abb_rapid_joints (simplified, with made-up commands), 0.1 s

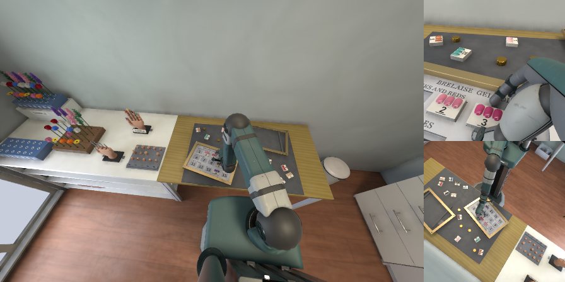R joints -21 77 111 -58 52, 513 214 35, 18 57 -80, 95 -30 0, 23, tips 15 20 125, 15 73 126, 7 43 70. Torso joints 807. Base. Camera 11 181 967, 56 6 -83, 11 -99 0
MoveAbsJ [-21.2,77.1,110.9,-58.2,51.6], v10, fine, tool0;
g_MoveTo 23.4;
Set_thumb [15.3,19.7,124.5];
Set_index [15.1,73.5,125.6];
Set_middle [6.5,42.8,69.6];
Set_torso [806.9];
Set_base [0.0,0.0,0.0];

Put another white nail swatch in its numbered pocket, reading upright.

MoveAbsJ [-21.2,77.0,111.0,-58.2,51.6], v10, fine, tool0;
g_MoveTo 22.9;
Set_thumb [15.3,20.8,124.5];
Set_index [15.1,73.2,125.5];
Set_middle [6.5,43.5,73.1];
